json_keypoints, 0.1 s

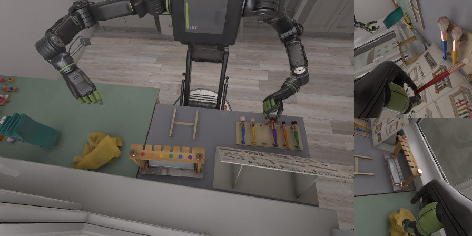R 472 -369 294, 1 0 -100, 62 78 1, 22, tips 15 21 124, 15 72 125, 7 44 74, -10 40 66, -21 39 60. L 383 332 154, 96 7 -28, -7 100 -1, 3, tips 15 -34 124, 16 -59 125, 6 -45 63, -10 -43 56, -22 -41 51. Base. Camera 819 71 871, -46 -17 -87, -20 98 -8
{"right": {"points": [471.7, -369.8, 413.7, 459.3, -385.6, 293.6, 485.4, -353.0, 293.8], "thumb": [15.1, 21.1, 124.0], "index": [15.3, 72.1, 125.3], "middle": [6.5, 43.6, 74.0], "ring": [-10.1, 40.2, 65.8], "little": [-21.2, 39.2, 59.5]}, "left": {"points": [267.7, 324.3, 187.4, 381.7, 343.6, 153.4, 383.3, 320.8, 153.6], "thumb": [15.2, -34.3, 124.2], "index": [15.6, -59.2, 125.4], "middle": [6.4, -45.0, 62.8], "ring": [-9.9, -43.3, 56.2], "little": [-21.6, -41.5, 50.8]}, "base": [0.0, 0.0, 0.000]}

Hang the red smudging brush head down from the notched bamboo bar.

{"right": {"points": [471.9, -369.6, 413.7, 459.5, -385.4, 293.5, 485.5, -352.8, 293.8], "thumb": [15.2, 21.2, 124.0], "index": [15.3, 72.6, 125.2], "middle": [6.5, 43.9, 73.6], "ring": [-10.2, 40.1, 65.8], "little": [-21.6, 39.2, 59.7]}, "left": {"points": [271.1, 308.5, 192.3, 388.6, 325.1, 171.7, 389.7, 305.1, 171.9], "thumb": [15.4, -43.1, 122.2], "index": [16.6, -51.1, 122.9], "middle": [6.4, -44.5, 63.0], "ring": [-10.2, -42.7, 56.0], "little": [-21.0, -40.7, 51.3]}}
